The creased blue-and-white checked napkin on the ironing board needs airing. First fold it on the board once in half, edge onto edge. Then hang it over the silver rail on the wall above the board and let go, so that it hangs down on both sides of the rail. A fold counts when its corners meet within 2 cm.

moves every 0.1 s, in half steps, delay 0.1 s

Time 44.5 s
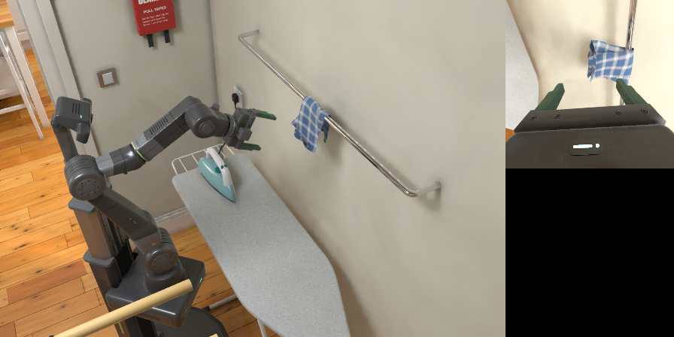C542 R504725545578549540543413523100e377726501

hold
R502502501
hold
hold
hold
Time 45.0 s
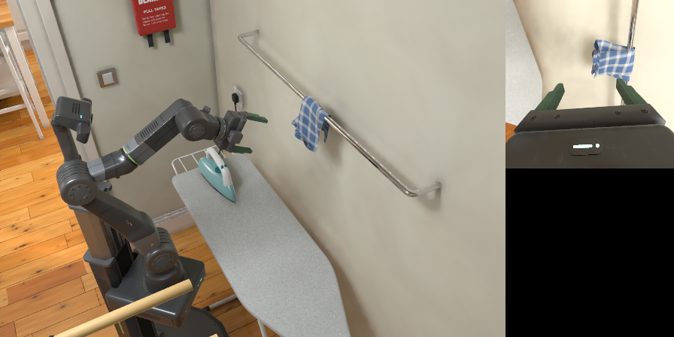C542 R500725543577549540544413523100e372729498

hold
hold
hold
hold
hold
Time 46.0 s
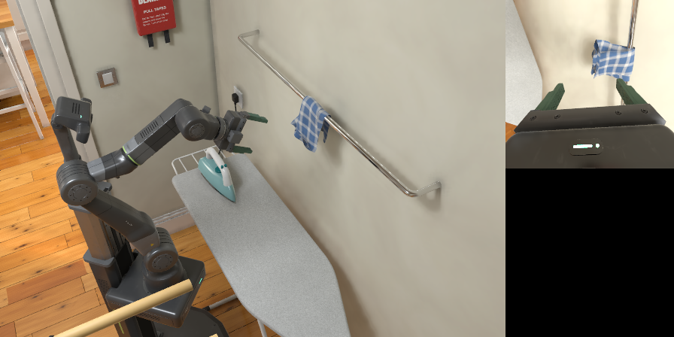C542 R500725543577549540544413523100e372729498

hold
hold
hold
hold
hold
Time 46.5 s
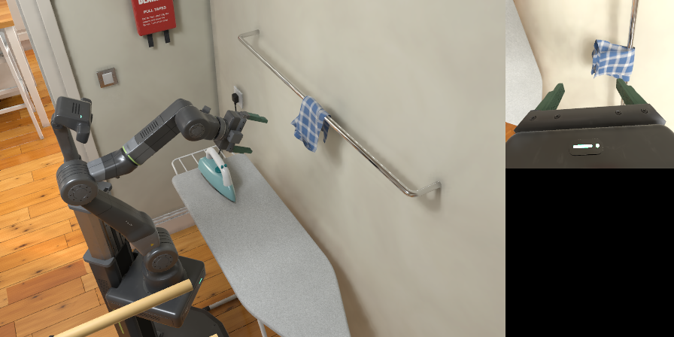C542 R500725543577549540544413523100e372729498

hold
hold
hold
hold
hold
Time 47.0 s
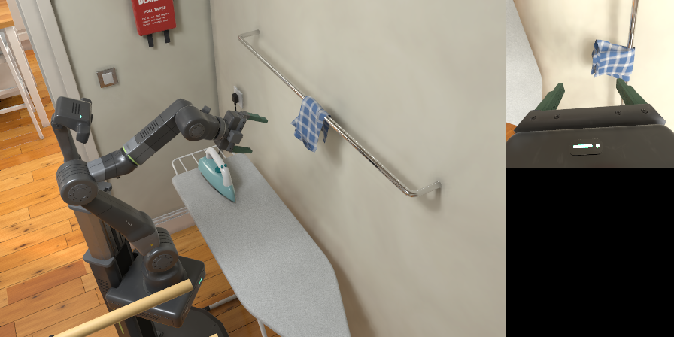C542 R500725543577549540544413523100e372729498

hold
hold
hold
hold
hold
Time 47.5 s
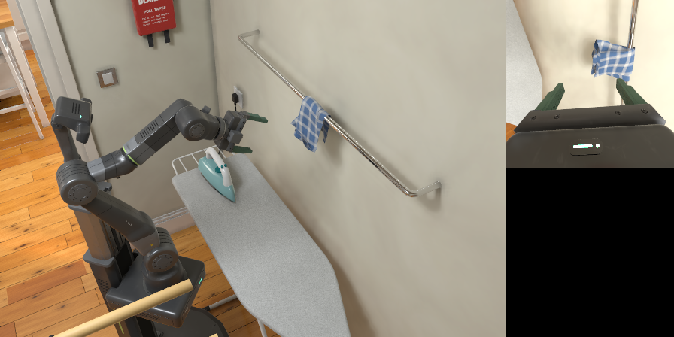C542 R500725543577549540544413523100e372729498

done
